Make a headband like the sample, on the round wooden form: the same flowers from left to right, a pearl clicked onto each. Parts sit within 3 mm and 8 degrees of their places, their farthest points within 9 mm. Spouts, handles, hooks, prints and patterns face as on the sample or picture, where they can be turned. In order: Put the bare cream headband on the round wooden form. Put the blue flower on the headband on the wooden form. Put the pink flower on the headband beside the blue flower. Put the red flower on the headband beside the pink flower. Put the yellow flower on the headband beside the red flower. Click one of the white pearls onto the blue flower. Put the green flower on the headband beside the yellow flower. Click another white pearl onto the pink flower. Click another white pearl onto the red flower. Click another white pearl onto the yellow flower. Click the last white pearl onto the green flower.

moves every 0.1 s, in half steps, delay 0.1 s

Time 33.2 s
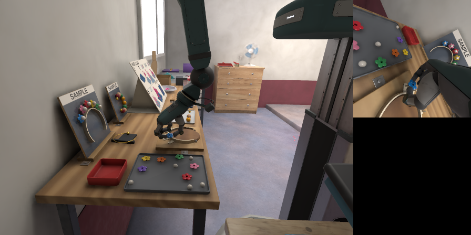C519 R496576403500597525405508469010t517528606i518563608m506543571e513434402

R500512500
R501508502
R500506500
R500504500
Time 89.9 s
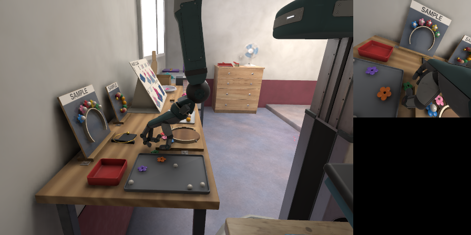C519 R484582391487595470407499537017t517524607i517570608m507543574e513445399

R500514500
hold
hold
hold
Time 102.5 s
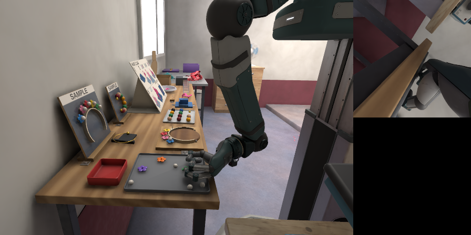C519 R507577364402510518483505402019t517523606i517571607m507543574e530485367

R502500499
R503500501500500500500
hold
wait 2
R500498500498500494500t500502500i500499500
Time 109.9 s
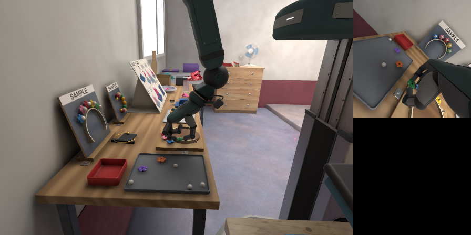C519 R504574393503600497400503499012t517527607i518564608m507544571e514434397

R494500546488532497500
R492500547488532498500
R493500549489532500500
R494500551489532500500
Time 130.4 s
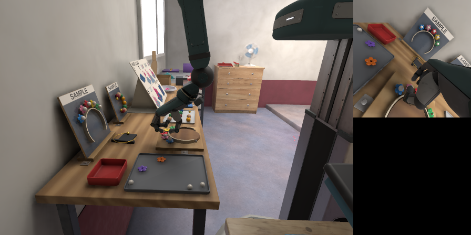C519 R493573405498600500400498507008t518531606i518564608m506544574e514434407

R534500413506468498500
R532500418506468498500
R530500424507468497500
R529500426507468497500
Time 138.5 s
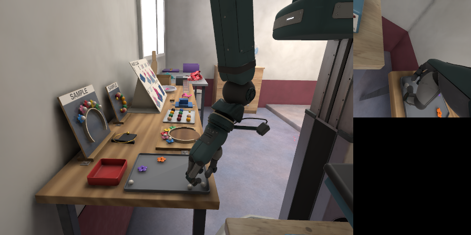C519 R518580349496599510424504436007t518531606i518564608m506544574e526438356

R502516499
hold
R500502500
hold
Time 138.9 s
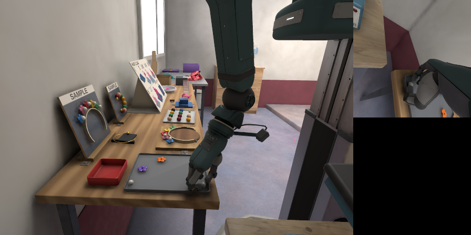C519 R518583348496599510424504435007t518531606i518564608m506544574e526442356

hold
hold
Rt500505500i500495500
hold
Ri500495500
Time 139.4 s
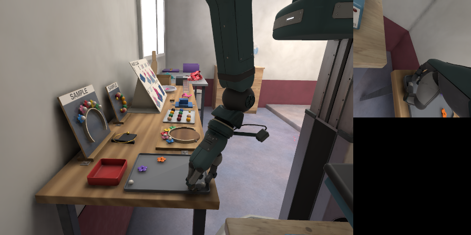C519 R518583348496599510424504436006t518532606i518563608m506544574e526442356

Ri501495500
Ri501495500
Rt500497500i500499499
Rt500499499i500499498m500500498
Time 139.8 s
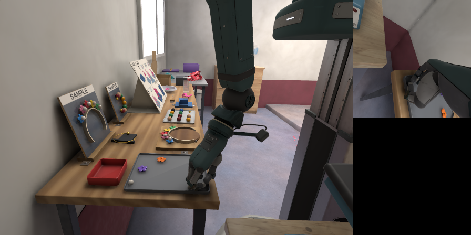C519 R518583348496599510424504436001t518535607i519558609m506544574e526442356

Rm500500497
Rt500502499i500497499m500500497
Rm500500497
Rm500500497
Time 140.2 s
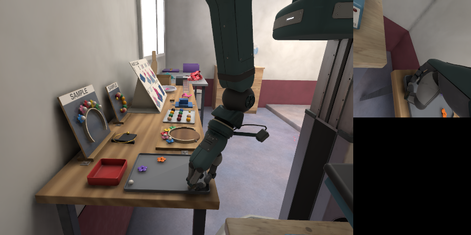C519 R518583348496599510424504436001t518534606i519557607m506544572e526442356

R500498500
R500490500
R499478503m500500499
R494460516500504500500
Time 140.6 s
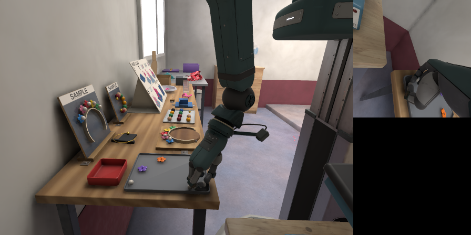C519 R518582348496599510424504436001t518534606i519557608m507544569e526441356

R487450534500510500500
R475464563500520500500
R464484588499530498500
R459496596497534499500
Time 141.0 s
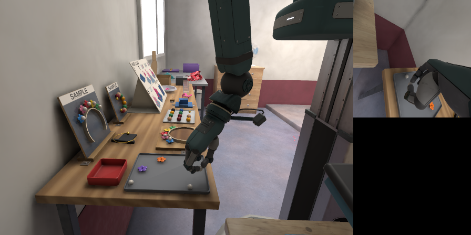C519 R515574355497599510419504442001t518534606i518557608m507544568e523433362

R461500596497536499500
R463500595497536499500
R463500595497536499500
R459500596497534499500
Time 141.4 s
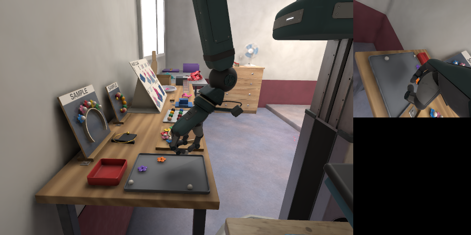C519 R507573374501600508407504464001t518534606i518557608m507544568e517433380

R461500600497534499500
R460500603498534501500
R458500605498532501500
R459500607500530500500
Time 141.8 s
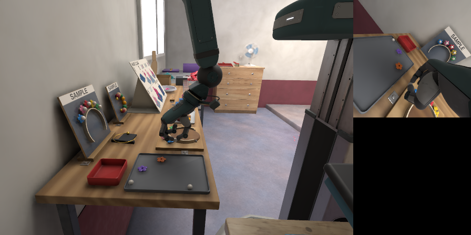C519 R499573394503600506401504489001t518534606i518557608m507544568e514432398

R460500603500526500500
R469504583500520500500
R479506562500514500500
R490504533
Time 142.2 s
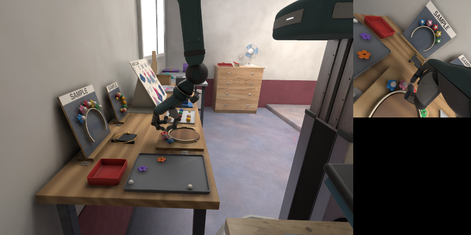C519 R491574414504600504400504508001t518534606i518557608m507544568e515432413

R497500514
R500500504
R501500502501500502500
hold
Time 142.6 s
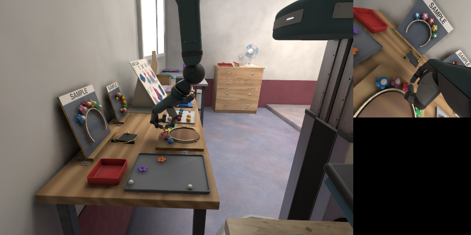C519 R490574418504600505401504511001t518534606i518557608m507544568e515432417

R500500500500500500500
hold
hold
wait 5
R500506504
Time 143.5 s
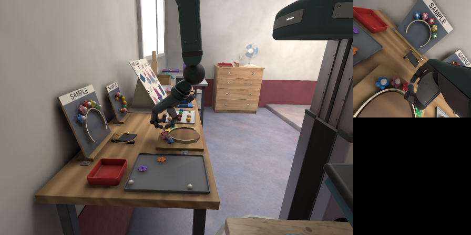C519 R490574418504600505401503511001t518534606i518557608m507544568e515432417

R499512507500502500500
R498512505
R499512503
R500510500
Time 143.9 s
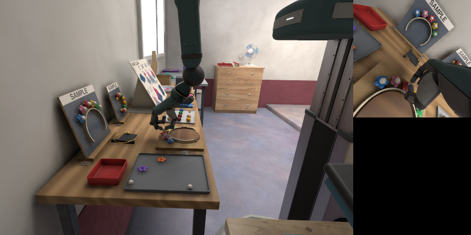C519 R489576419504600505401503512001t518534606i518557608m507544568e515434417

R500508500
R500504500
hold
hold
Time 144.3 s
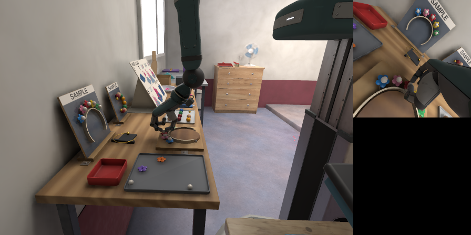C519 R489578419504600505401503512001t518534606i518557608m507544568e515436417

R501502497t501506498i502493496
R499504494500498500500t502513494i503487492
R500512496t502520488i504481486m500500498
R499518498m500500497
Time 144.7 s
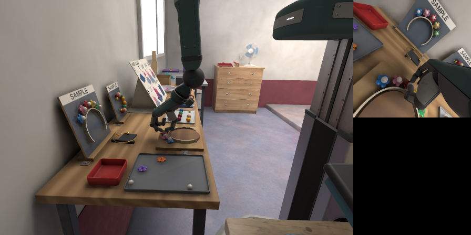C519 R489578419504600505401503511001t518534606i519556607m507544568e515436417

R502524499t503521487
R502530499i504481487m500500497
Ri504481488m500501498
R500526500
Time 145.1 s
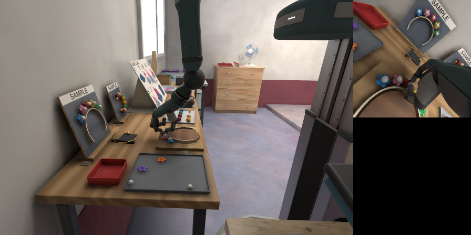C519 R489579419503600505401502511001t518534606i519557606m507544565e515437417

R503510501
R504496500i504482492m500500499
R504496500
R503498501
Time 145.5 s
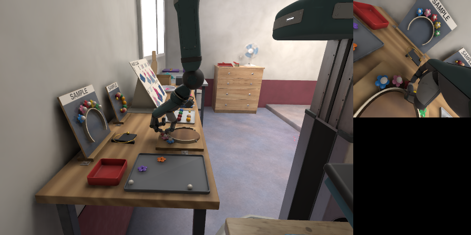C519 R489578418504600505401503511001t518534608i519555606m507545563e515437417

Rt503522485i504482488
hold
Rt501518489i503486491
Rt500506497i501495498
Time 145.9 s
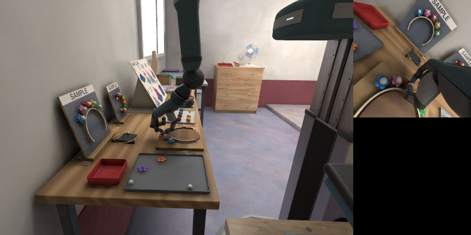C519 R489578418504600505401503511001t519534608i519555607m507545563e515436417

Rt500499500i500501500
Rt500496500i500503500
R500500500t500494500i499505500
Ri499507500m500499505
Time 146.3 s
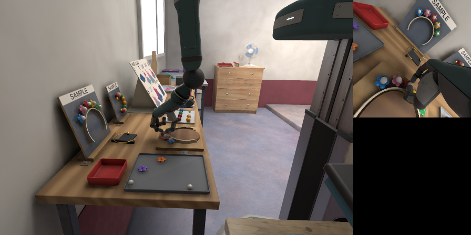C519 R490578418504600505401504511004t518532608i519557607m507545563e515436417

Rt499499499i499505501m500498507
Rt499502499m500499509
hold
Rm500501504
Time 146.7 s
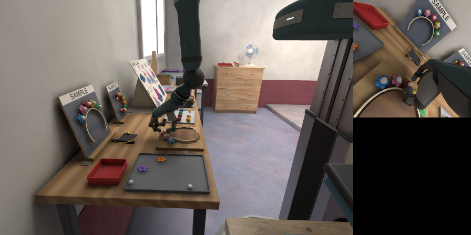C519 R489578418504600505401503511008t518530607i518563608m507543571e515436417

hold
Rm500500502
hold
R500498500
R500490500
R502480495
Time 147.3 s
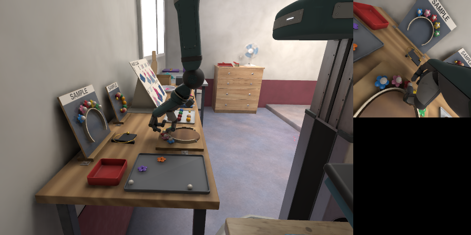C519 R489578418504600505401503511007t518530607i518563608m507543574e515436417

R510476472500492500500
R517478443500486500500
R523486413498480501500
R529494396496478502500
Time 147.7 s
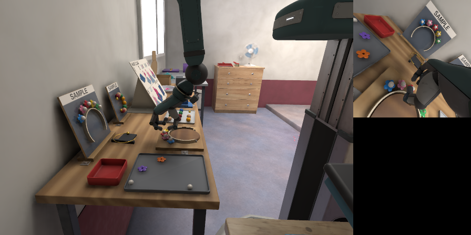C519 R492573410503600505400503504007t518530607i518563608m507543574e515432412

R533500390493480503500
R532502388491482504500
R532500388489482505500
R531500386489480505500
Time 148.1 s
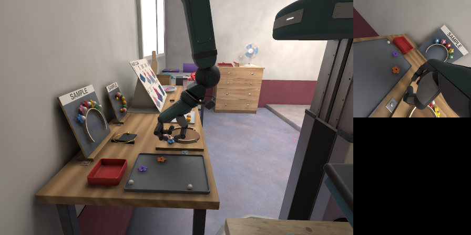C519 R498573388501600501401501490007t518530607i518563608m507543574e514432395

R531500386490478502500
R534500387492476501500
R534500387496472500500
R531502391498470501500
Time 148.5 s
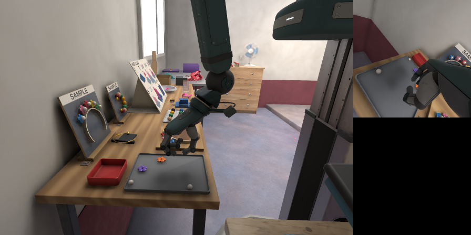C519 R505573365499600495404498474007t518530607i518563608m507543574e517434376

R526504408498474501500
R520506435498482501500
R511504465
hold
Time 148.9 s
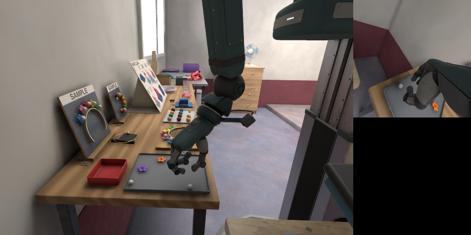C519 R509574348499600494409497458007t518530607i518563608m507543574e523435362

hold
R501500497500500500500
hold
R500500500
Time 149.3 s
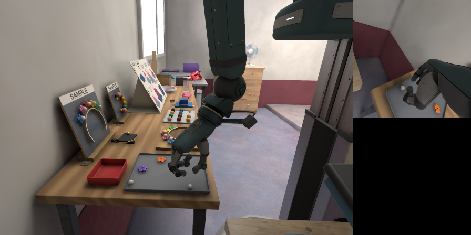C519 R509574347500600494409497458007t518530607i518563608m507543574e524435360

hold
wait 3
R501514497
R502528495500498500500
R503536497
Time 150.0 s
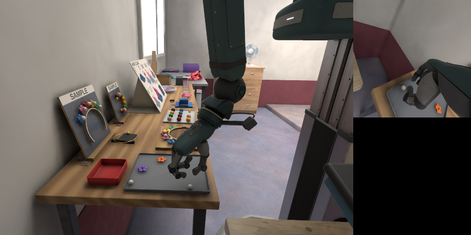C519 R509576347500600494409497458007t518530607i518563608m507543574e524436360

R501534497
R502526499
R502514499
R500506500
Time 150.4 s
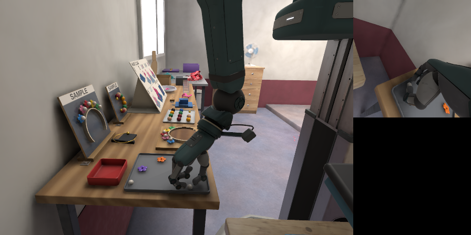C519 R510582346500600494410497457007t518530607i518563608m507543574e524443359

R500502500
hold
hold
Rt500505500i501495500
hold
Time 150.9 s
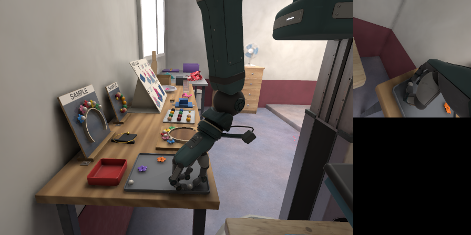C519 R510583346500600494410497457007t518531607i518563608m507543574e524444359

Ri500495500
Ri500495500
Rt500502500i500495500
Rt500499499i500498499m500500499
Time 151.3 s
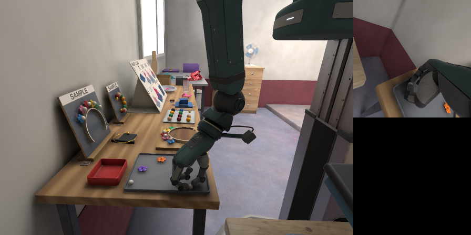C519 R510583346500600494410497457001t518535607i518557609m507543574e524444359

Rt500500498m500500497
hold
Rt500503499i500497499m500500497
Rm500500497
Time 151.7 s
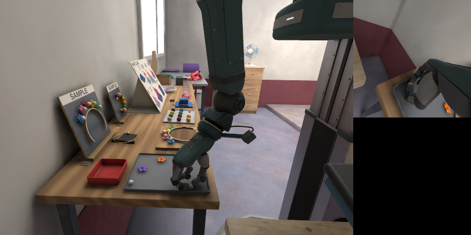C519 R510583346500600494410497457001t518534606i518557608m507543572e524444359

hold
R500498500
R500490500m500500499
R499478503
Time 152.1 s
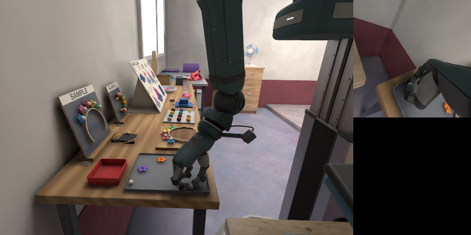C519 R510582346500600494410497457001t517534607i518556608m507543569e524444359

R495460518500504500500
R493450538500510500500
R485464570500520500500
R479484596502526499500
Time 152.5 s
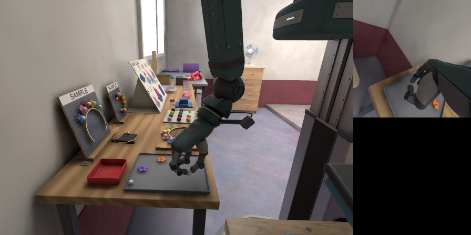C519 R509574352499600494408497462001t517534607i518556608m507543569e523436362

R474496611502530499500
R473500614503530501500
R476502615503530501500
R476500615504530500500
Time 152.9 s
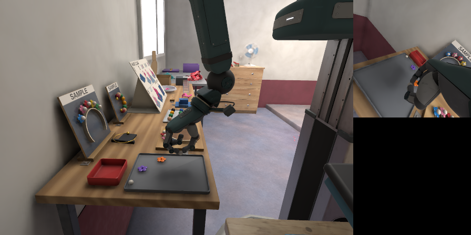C519 R503573374498600495402497482001t517534607i518556608m507543569e516435379

R474500616504530500500
R472500617504530500500
R473500614503530501500
R476500615503528501500
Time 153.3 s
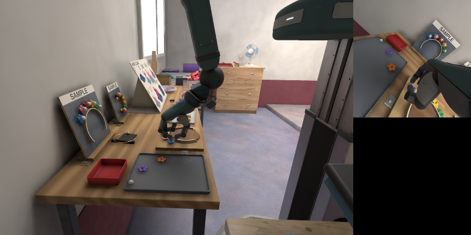C519 R498573397497600497400498504001t517534607i518556608m507543569e514435399

R476500615502528499500
R476502611502528499500
R481504591500522500500
R489506566500516500500
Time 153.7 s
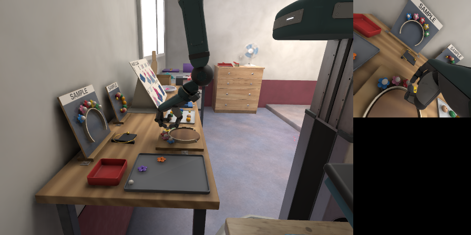C519 R493574420497600498403498524001t517534607i518556608m507543569e515434417

R494504537
hold
hold
hold
